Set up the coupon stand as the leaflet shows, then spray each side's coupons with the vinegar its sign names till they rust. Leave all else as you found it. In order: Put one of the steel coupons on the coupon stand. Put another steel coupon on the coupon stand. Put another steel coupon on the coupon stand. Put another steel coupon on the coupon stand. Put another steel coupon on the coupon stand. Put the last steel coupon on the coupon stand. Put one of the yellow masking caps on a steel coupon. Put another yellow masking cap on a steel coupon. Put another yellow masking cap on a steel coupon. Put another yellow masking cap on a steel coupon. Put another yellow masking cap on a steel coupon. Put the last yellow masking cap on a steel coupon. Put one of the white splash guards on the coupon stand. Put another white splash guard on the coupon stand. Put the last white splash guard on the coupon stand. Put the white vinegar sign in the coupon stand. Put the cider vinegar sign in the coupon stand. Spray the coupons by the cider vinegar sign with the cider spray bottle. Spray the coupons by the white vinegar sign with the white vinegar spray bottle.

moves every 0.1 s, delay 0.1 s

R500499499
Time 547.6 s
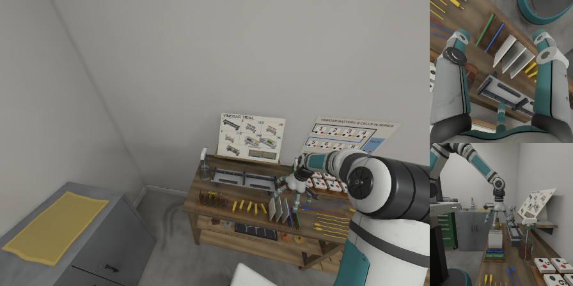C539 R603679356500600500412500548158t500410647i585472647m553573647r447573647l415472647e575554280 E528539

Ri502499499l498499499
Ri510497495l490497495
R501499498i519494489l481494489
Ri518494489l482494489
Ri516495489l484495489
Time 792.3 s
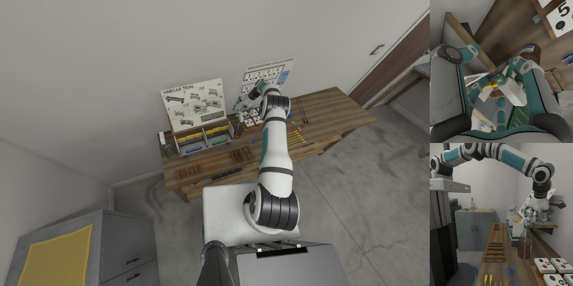C558 R548702445457590507519516403120t500432646i534489653m540555647r460555646l466489653e559603349 E495558

R498498496i491503499l508503499
Ri491503498l508503499
Ri490503497l509503498
Ri490503497l509503498
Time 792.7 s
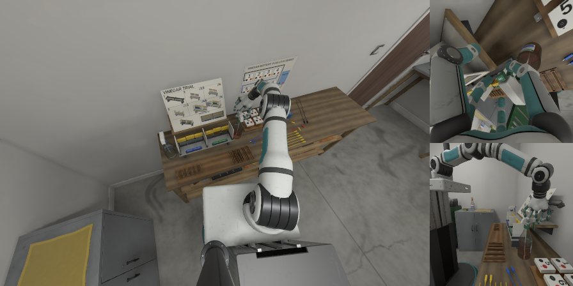C558 R547702444457590506520516403120t500432646i524492651m540555647r460555646l475492652e559602349 E495558

Ri491503497l509503497
Ri492503497l509503497
Ri492503497l509503497
Ri492502498l508502497
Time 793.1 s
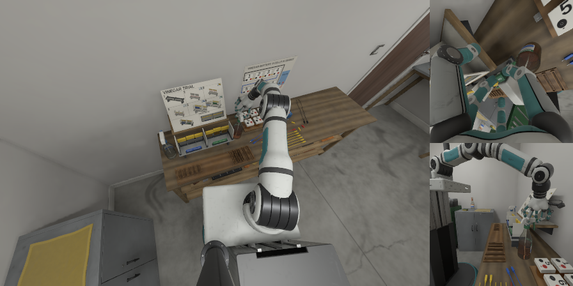C559 R547702444457590506520516403120t500432646i515495649m540555647r460555646l485496649e559602349 E495558

Ri493502498l509502496
hold
hold
hold
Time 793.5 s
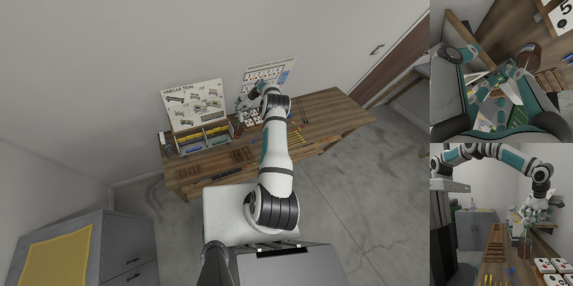C558 R547702444457590506520516403120t500432646i515496650m540555647r460555646l486496649e559602349 E495558

Ri492501496
R500499498501500499500
R500499498501500497500
R499499498502500494500
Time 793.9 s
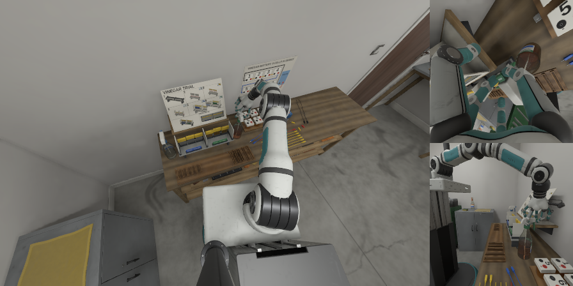C559 R547702444458590507520517404120t500432646i514496649m540555647r460555646l486496649e559601349 E495558

R498499498503500490500
R498498498503499488500
R498499498504499488500
R499499498504500488500
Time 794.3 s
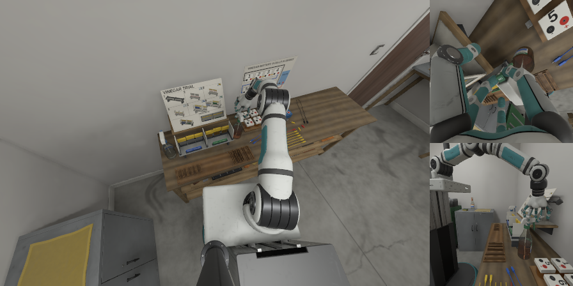C558 R547702444471595510524517404120t500432646i515496649m540555647r460555646l487496649e555595348 E495558

R499498498503500488500
R499499498503500490500
R499499498503500492500
R500499498501500495500
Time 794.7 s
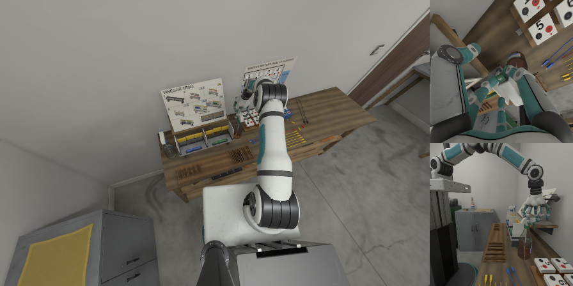C558 R547702444486598515526518405120t500432646i515496649m540555647r460555646l487496649e550589347 E495558

hold
R501499499500500499500
hold
hold
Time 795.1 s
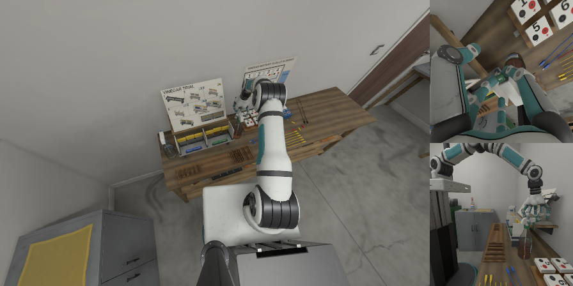C558 R547702444490598515527518405120t500432646i515496649m540555647r460555646l487496649e549588346 E495558

Ri505498500l495498500
hold
Ri505498500l495498500
Ri505498500l495499500
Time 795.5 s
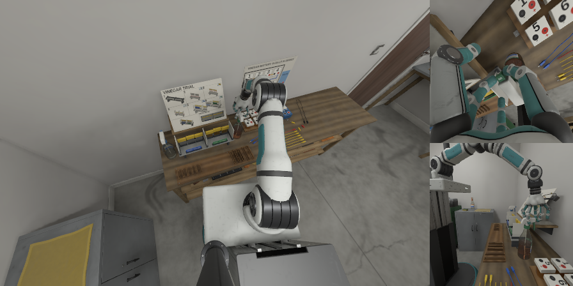C558 R547702444490598515527518405120t500432646i518495649m540555647r460555646l483495648e549588346 E495558

Ri505498500l495498500
Ri505498500l495498500
Ri505498500l495498500
Ri505498500l495498500
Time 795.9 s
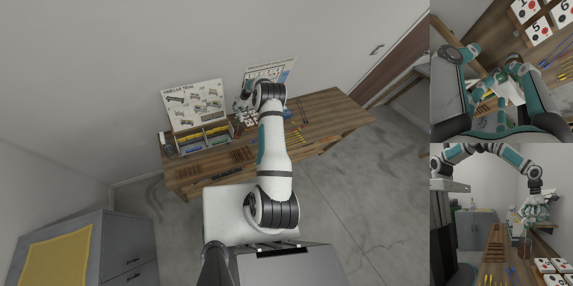C558 R547702444490598515527518405120t500432646i523493649m540555647r460555646l479493648e549588346 E495558

Ri505498499l495498499
Ri505498499l495498499
Ri505498499l495498499
Ri505499499l495499499
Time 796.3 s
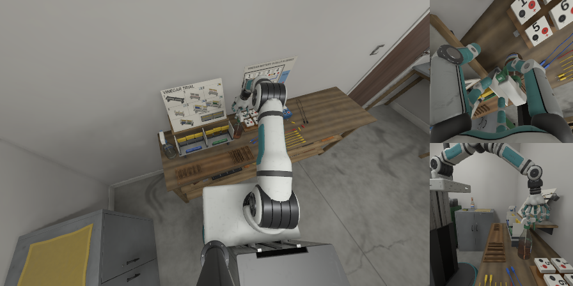C558 R547702444490598515527518405120t500432646i529490648m540555647r460555646l473491647e549588346 E495558

Rt500510500i523493499m494492500r506491500l476492500
R501493498t500507500i528491499m496495500r504494500l471491500
R502486497t500501500i527491499m499499500r501498500l472491500
R503478495t500493500i519494499m504505500r496505500l480494499
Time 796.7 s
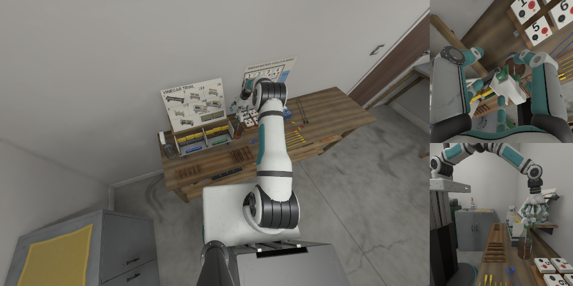C559 R547700444490598515527518405106t500439646i550484648m536550647r464550647l450484648e549587346 E495558

R503474494
R503477495
R502485497t500499500
R502492498
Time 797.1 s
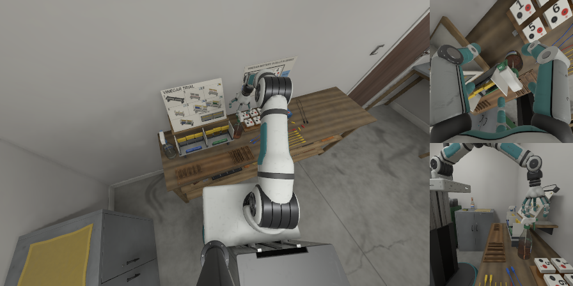C558 R548692443490598516527518405119t500432646i564479647m540554647r460554647l436479647e549580343 E495558

R501496499
R501497499
hold
hold
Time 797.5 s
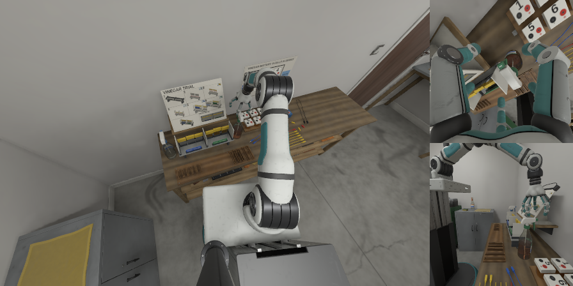C558 R548689442490598515527518405120t500432647i564479647m540555647r460555647l435479647e549579343 E495558

hold
R501495498501494498500
R500491498501486496500
R499487497502477495500
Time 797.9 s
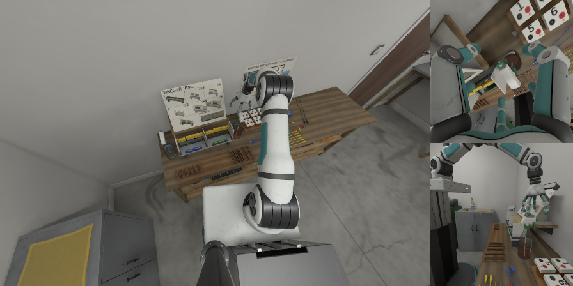C558 R548689442490598515530518406120t500432647i564479647m540555647r460555647l435479647e549578342 E495558

R497487495501470493500
R496490493501467492500
R495494492501466492500
R495497491500466492500
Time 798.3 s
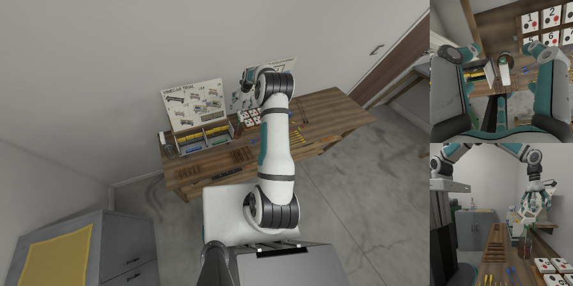C558 R547684440494599514571514431120t500432647i564479647m540555647r460555647l435479647e547575341 E495558

R495500490500466491500
R494501489500465492500
R493500490500465492500
R494500489500466492500
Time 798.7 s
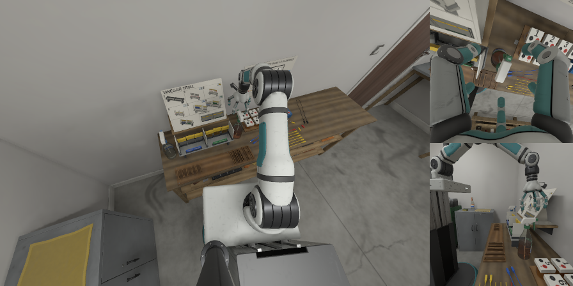C558 R544684436500599512597503476120t500432647i564479647m540555647r460555647l435479647e545572339 E495558

R494501489500466492500
R494500490499466492500
R494501490499466492500
R494501490498466492500
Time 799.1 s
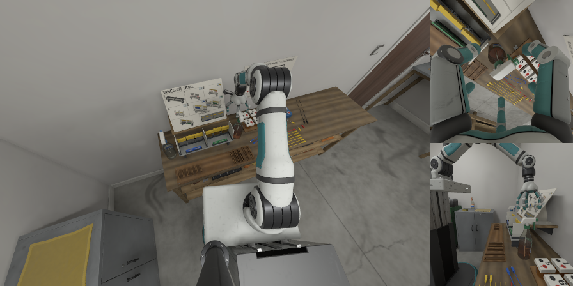C558 R541685433506599513596491526120t500432647i564479647m540555647r460555647l435479647e542569338 E495558

R494500489496466492500
R495500489495466492500
R495501490494466492500
R494501490494466492500
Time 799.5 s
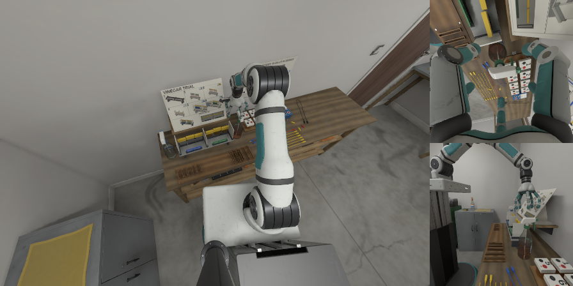C558 R539685429511599512569484571120t500432647i564479647m540555647r460555647l435479647e539567336 E495558

R494501490495467492500
R494501489495467493500
R494501489495466493500
R495500490495466492500
